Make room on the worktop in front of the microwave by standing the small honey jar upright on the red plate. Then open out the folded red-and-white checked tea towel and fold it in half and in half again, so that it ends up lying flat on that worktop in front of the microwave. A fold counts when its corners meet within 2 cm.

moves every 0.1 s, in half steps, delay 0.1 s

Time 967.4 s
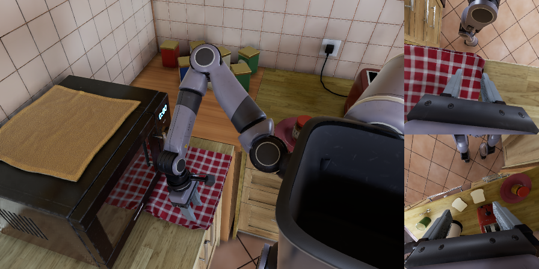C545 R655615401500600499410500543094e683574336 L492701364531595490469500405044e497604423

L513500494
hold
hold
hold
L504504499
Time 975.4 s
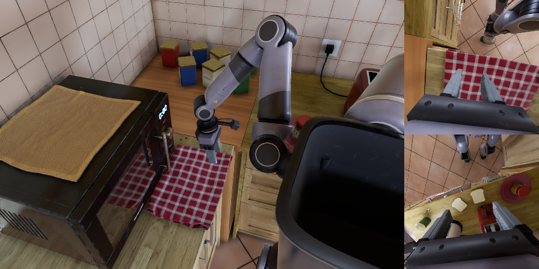C545 R656615401500600499410500543094e683574336 L504696410522597494472500404044e535584422

L474524400492504483500e394518502
L476518398494504484500
L480514400495504488500
L484512401496502493500
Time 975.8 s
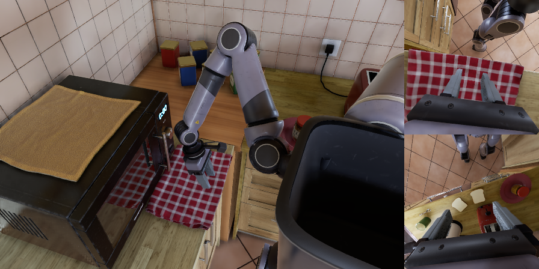C545 R655615401500600499410500543094e683574336 L499700388534594490470501405044e512589420

L489512405
L492512410500502503500
L493514426
L494518443
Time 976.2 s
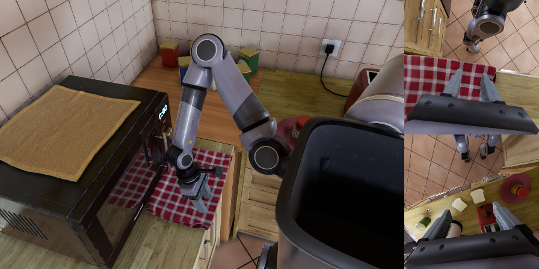C545 R656615401500600499410500543094e683574336 L497703369534594490469501405044e496594414

L498524464e462530494
L498526480499500501500e473530500
L498524491
L497522497
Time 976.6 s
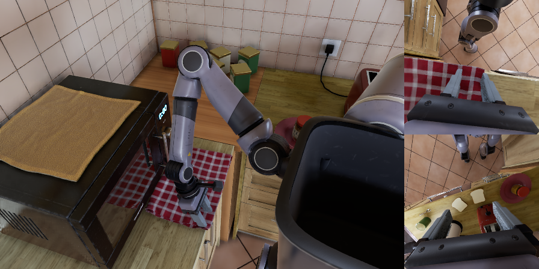C545 R656615401500600499410500543094e683574336 L497708364533594490469500405044e489600413

L499516499
L500510500e496510504
Le500508506
hold
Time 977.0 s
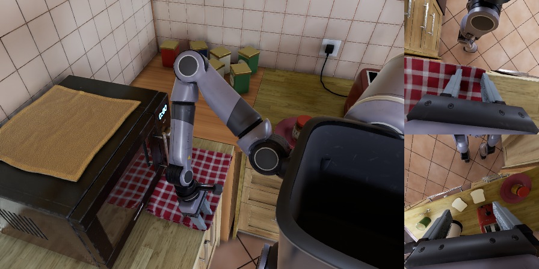C545 R656615401500600499410500543094e683574336 L497710363533594489469500405044e488601413

L500496500e505502509
L503486500e513500515
L514478495499500496500
L526476493498500491500
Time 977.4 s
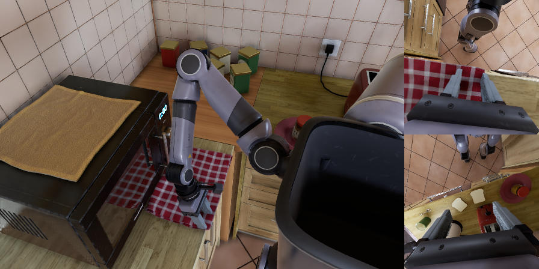C545 R655615401500600499410500543094e683574336 L498708363534593489469500405044e490601415

L532490490496500490500
L529508490496500490500
L517518492
L506522497
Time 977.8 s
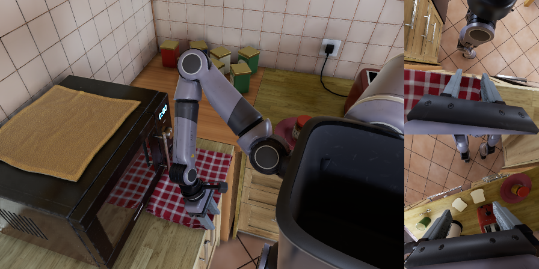C545 R655615401500600499410500543094e683574336 L504708361540591487469500405044e489603415

L503518500
L499512501
L499506501
L500502500
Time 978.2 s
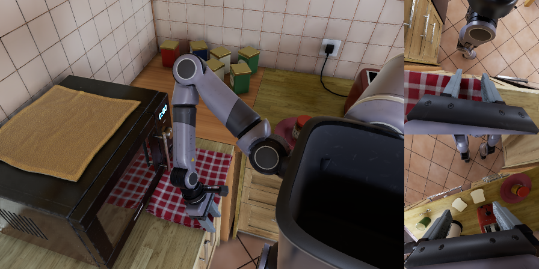C545 R656615401500600499410500543094e683574336 L504711361540591487469500405044e487605414

hold
hold
L500496500
L500490500
L497478497
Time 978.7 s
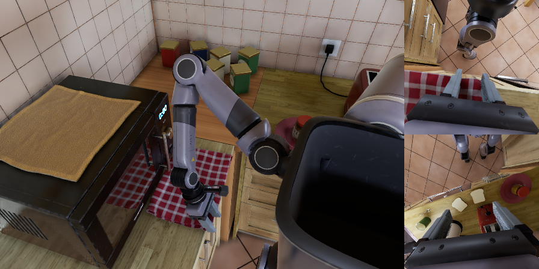C545 R655615401500600499410500543094e683574336 L504710361540591487469500405044e487604414

L492468491500500500540
L485458481500500500540
L478452469501500501540
L467452457501500504540
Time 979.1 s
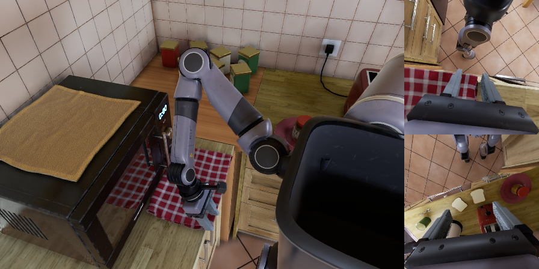C545 R656615401500600499410500543094e683574336 L501701357539591488469500405052e491602416

L459452448500500506540
L453456442501500507512
L452460441502500509500
L451464439504500510500
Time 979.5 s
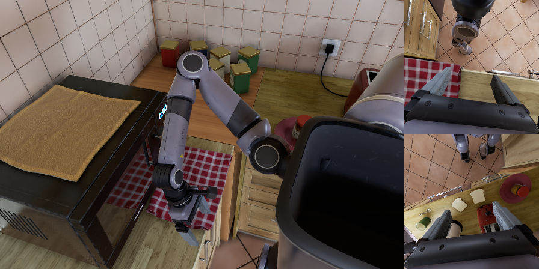C545 R656615401500600499410500543094e683574336 L490691345534594489469500405094e486606413

L449468438504500513500
L455472444502502511500
L461476454502502509500
L471482467501500507500e471542480
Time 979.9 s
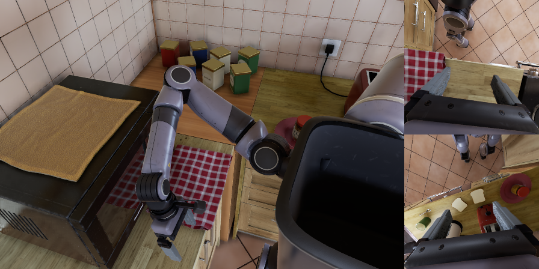C545 R655615401500600499410500543094e683574336 L480685333526596492469500405094e477613407

L481490479501500504500e479538489
L492496491500500503500e492520497
Le499506499
L501500499
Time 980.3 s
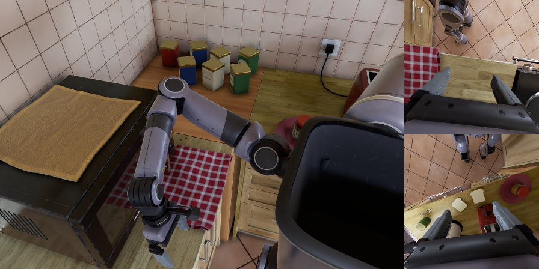C545 R656615401500600499410500543094e683574336 L478684330523597492469500405094e474618405

hold
L500500500
hold
hold
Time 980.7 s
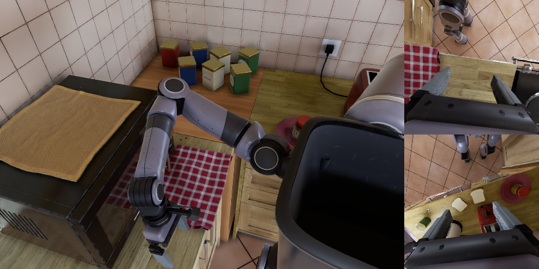C545 R656615401500600499410500543094e683574336 L478684330523597492469500405094e474618405

hold
hold
hold
hold
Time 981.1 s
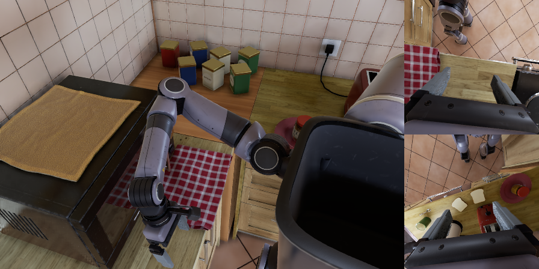C545 R656615401500600499410500543094e683574336 L478684330523597492469500405094e474618405

hold
hold
hold
hold
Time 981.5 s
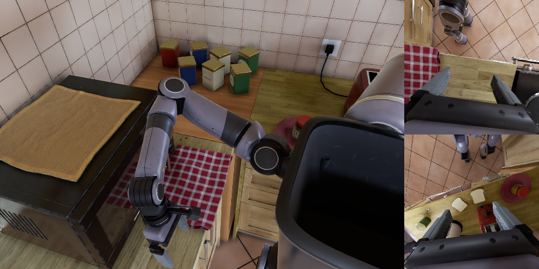C545 R656615401500600499410500543094e683574336 L478684330523597492469500405094e474618405

done
